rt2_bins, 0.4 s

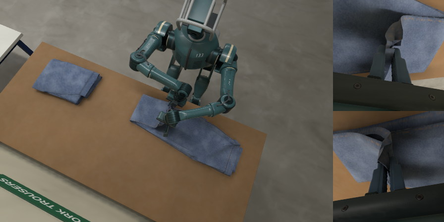R 421 7 115, 17 -30 -94, 1 95 -31, 7. L 536 8 114, -5 -30 -95, -2 -95 31, 12. Base. Camera 798 144 1181, -29 -13 -95, -40 91 0

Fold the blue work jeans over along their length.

0 133 146 100 101 127 128 242 134 147 100 99 128 127 241 128 128 128
